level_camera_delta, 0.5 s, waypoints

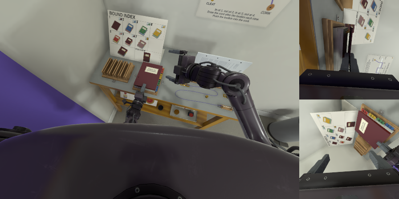R 98 426 382, -50 50 71, -5 80 -60, 110. L -36 652 402, 28 3 96, 1 -100 3, 2. Base. Camera 707, 0 91 42, 100 0 0

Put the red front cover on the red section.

R500500500500500500500 L500502501497500500498 B500500500
